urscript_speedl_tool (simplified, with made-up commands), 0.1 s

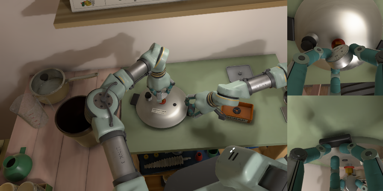R 111 922 574, -45 82 34, -85 -28 -45, 18, tips 0 -17 146, 15 9 147, -15 8 146. L -20 869 605, 0 100 0, 89 0 46, 30, tips 0 36 145, 14 -8 145, -14 -8 145. Base. Camera 962, -8 82 57, 99 10 0

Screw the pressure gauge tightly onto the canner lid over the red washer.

right: speedl(in_tool([0.000, 0.000, 0.000, 0.00, 0.00, 0.00]), a=5)
right: rq_move(208)
right: set_thumb([0.000, 0.000, 0.000])
right: set_index([0.000, 0.000, 0.000])
right: set_middle([0.000, 0.000, 0.000])
left: speedl(in_tool([0.017, -0.006, 0.000, 0.01, -0.01, 1.00]), a=5)
left: rq_move(228)
left: set_thumb([0.000, 0.000, 0.000])
left: set_index([0.000, 0.000, 0.000])
left: set_middle([0.000, 0.000, 0.000])
set_base([0.000, 0.000, 0.00])
